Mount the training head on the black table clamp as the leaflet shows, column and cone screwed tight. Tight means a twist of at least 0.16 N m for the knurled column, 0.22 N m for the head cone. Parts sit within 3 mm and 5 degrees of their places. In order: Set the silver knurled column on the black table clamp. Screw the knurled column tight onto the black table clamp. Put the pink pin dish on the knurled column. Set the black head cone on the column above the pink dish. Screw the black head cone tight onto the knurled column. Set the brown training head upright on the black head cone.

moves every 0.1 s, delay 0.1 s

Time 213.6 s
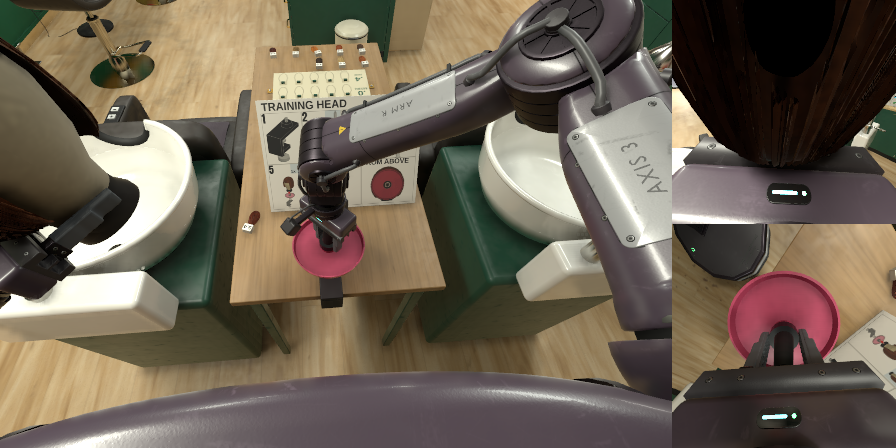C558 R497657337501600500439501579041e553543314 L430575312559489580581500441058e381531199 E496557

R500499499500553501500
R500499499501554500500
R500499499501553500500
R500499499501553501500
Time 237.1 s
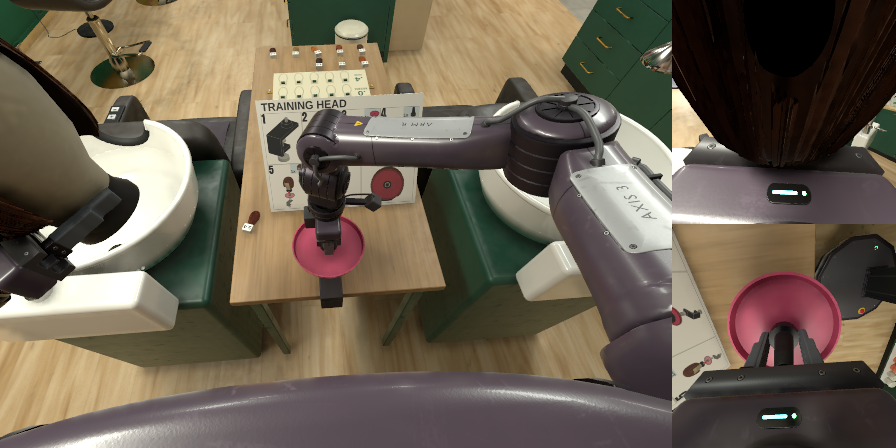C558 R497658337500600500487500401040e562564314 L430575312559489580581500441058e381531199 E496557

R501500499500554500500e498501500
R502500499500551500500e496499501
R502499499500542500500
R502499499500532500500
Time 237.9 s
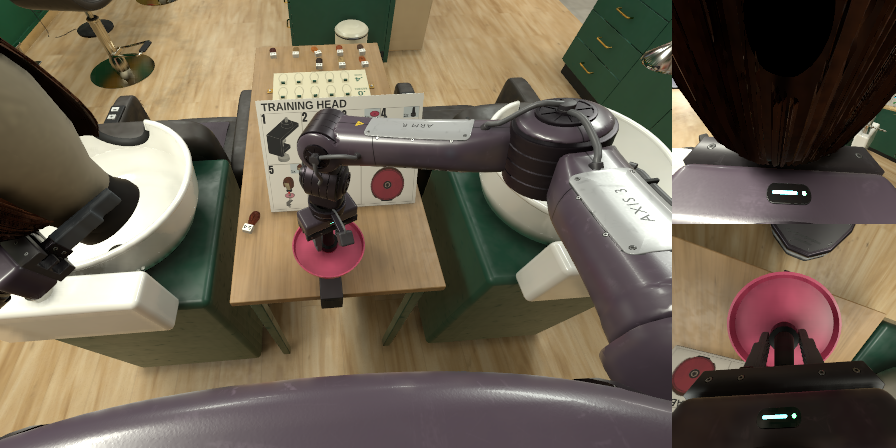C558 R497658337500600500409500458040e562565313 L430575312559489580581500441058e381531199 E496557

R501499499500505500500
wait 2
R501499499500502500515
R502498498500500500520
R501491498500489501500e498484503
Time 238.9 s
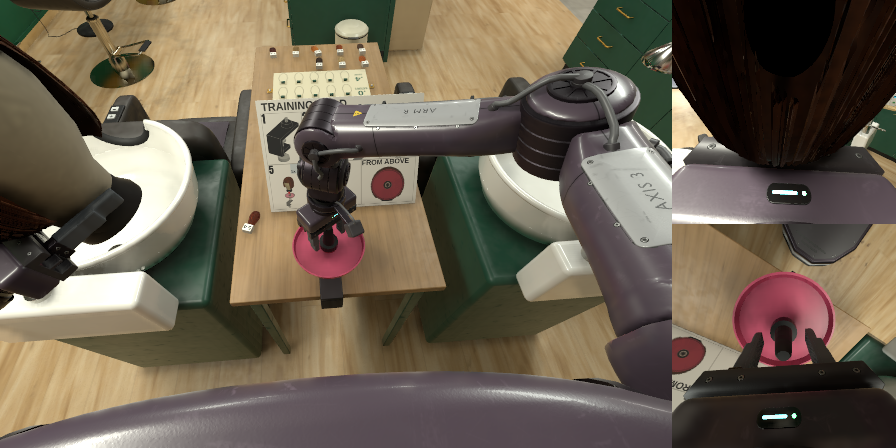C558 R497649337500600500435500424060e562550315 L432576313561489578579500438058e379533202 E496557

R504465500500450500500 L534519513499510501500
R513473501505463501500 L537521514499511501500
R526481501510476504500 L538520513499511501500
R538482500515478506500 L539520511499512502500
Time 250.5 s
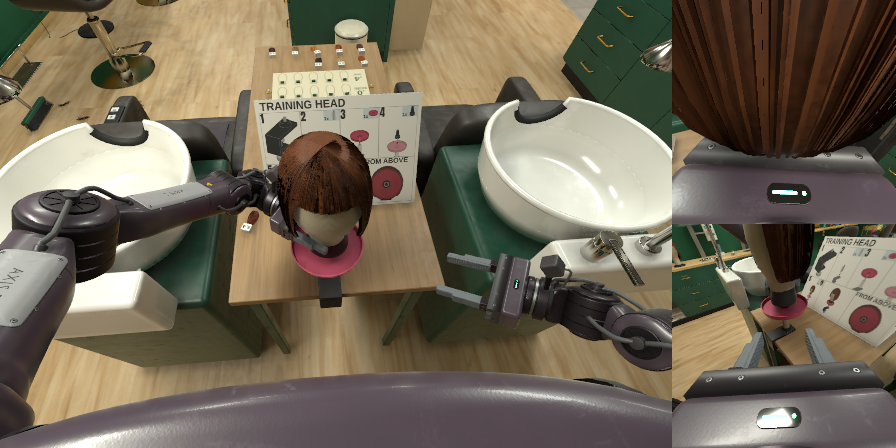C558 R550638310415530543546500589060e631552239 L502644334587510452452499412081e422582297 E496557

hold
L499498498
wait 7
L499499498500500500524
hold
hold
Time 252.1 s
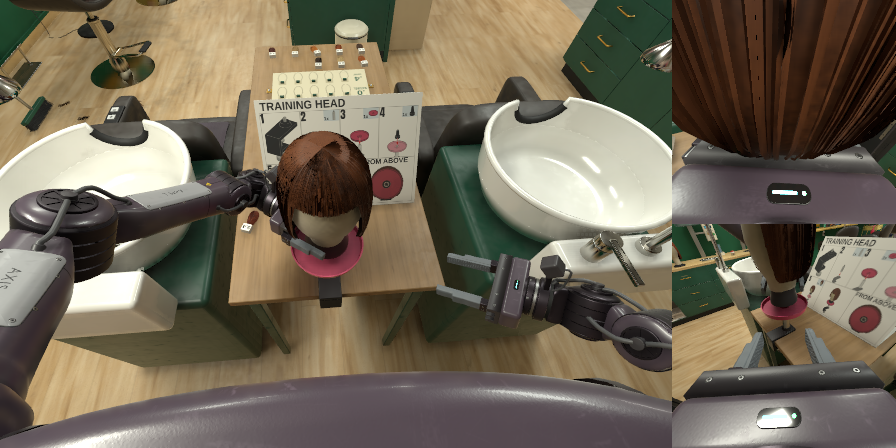C558 R550638310415530543546500589060e631552239 L502644334587511452452499412105e421582297 E496557

L492500503
L485500507501499499500
L478500510
L474500512
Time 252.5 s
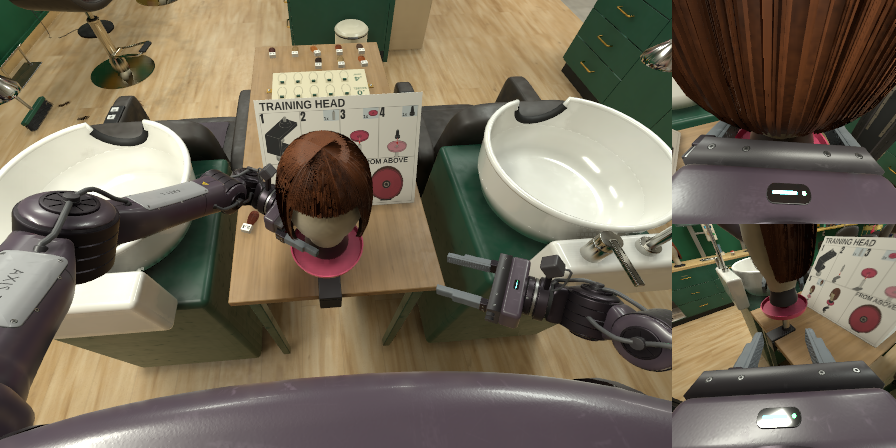C558 R550638310415530543546500589060e631552239 L496645337588510453452500412105e422583296 E496557

L472499513
L473497513501500501500
L472495513501500503500
L471492513502500504500
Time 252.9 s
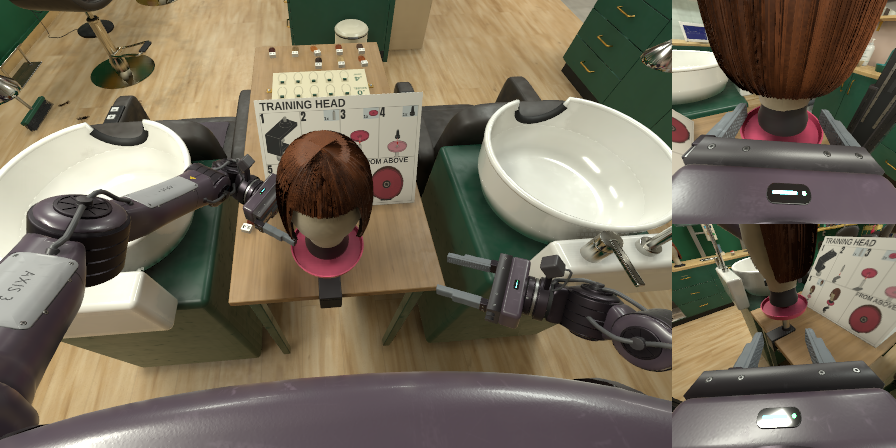C558 R550638310415530543546500589060e631552239 L482643345587513453453499412105e424584296 E496557

L470488513504500506500
L469485513505500508500
L470483513505500509500
L472483512505500509500
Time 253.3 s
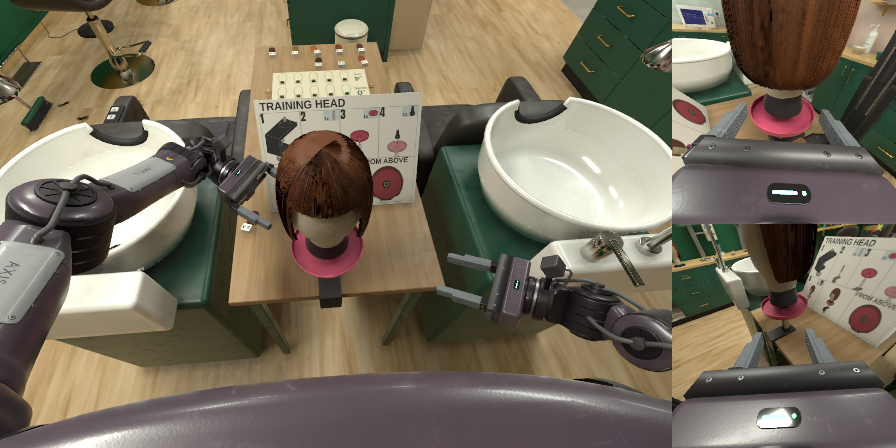C558 R550638310415530543546500589060e631552239 L471638351585525454453500412105e420577298 E496557

L478486509505500507500
L485490506503500504500
L492494502501500502500
L497497499501500501500
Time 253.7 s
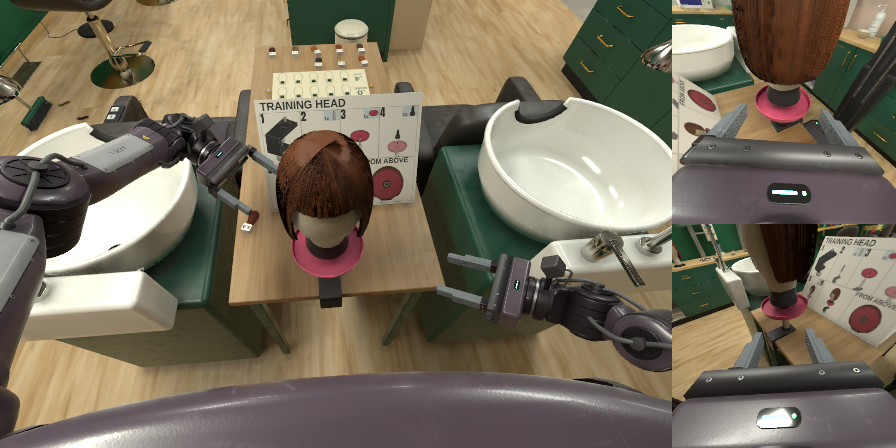C558 R550638310415530543546500589060e631552239 L464634355583534456453500412105e418572299 E496557

hold
hold
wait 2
L500499497
hold
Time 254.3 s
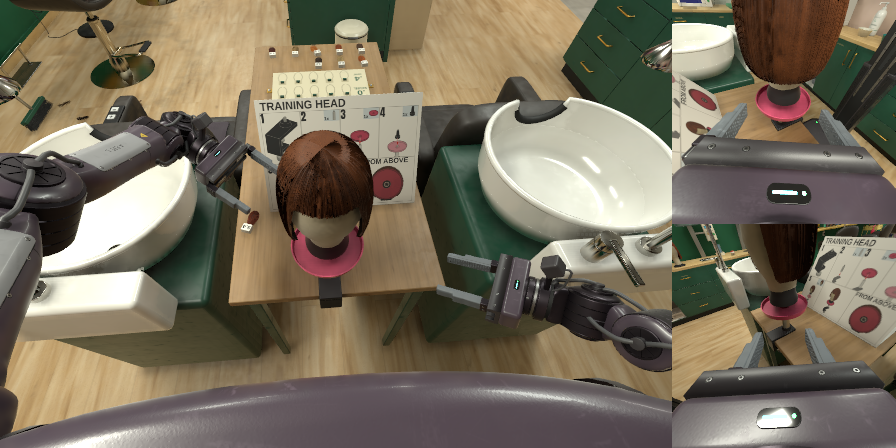C558 R550638310415530543546500589060e631552239 L464634355583534456453501412105e417571299 E496557

L499499497
hold
hold
hold
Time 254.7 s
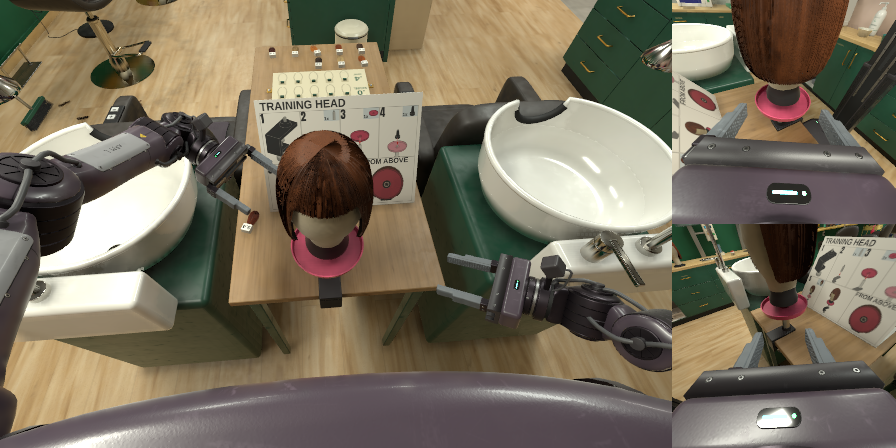C558 R550638310415530543546500589060e631552239 L464634354583534456453501412105e417571299 E496557

hold
hold
hold
hold
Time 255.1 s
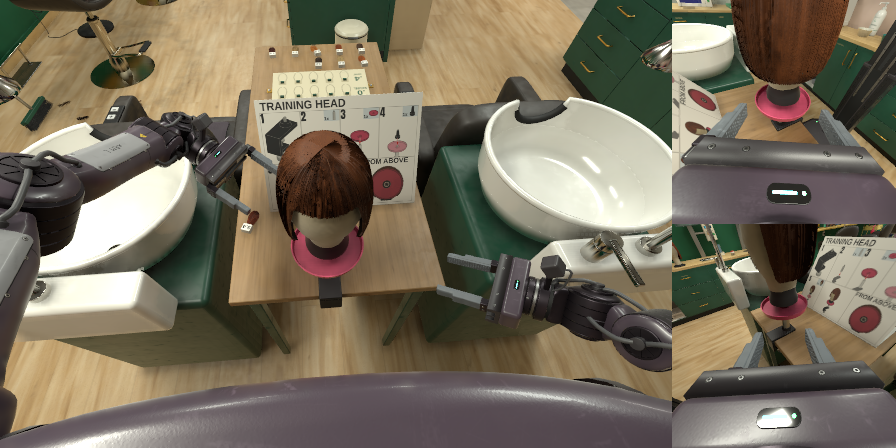C558 R550638310415530543546500589060e631552239 L464634354583534456453501412105e417571299 E496557

hold
hold
hold
hold
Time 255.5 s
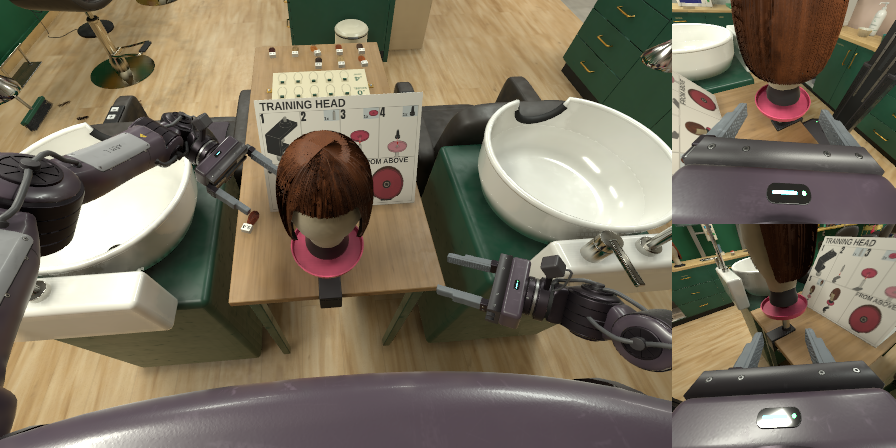C558 R550638310415530543546500589060e631552239 L464634354583534456453501412105e417571299 E496557

done
